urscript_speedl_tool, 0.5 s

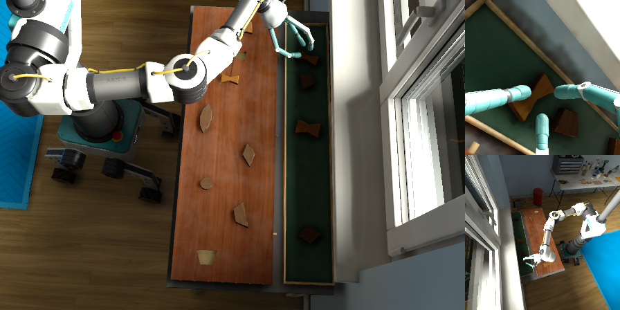R 228 1314 773, 63 73 -25, 2 -34 -94, 32, tips 0 -22 200, 19 11 199, -20 11 199. Base. Camera 1377, 0 95 31, 100 0 0

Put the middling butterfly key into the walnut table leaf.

speedl(in_tool([-0.003, 0.003, 0.014, 0.00, 0.00, 0.00]), a=5)
rq_move(209)
set_thumb([0.000, 0.000, 0.000])
set_index([0.000, 0.000, 0.000])
set_middle([0.000, 0.000, 0.000])
set_base([0.000, 0.000, 0.000])
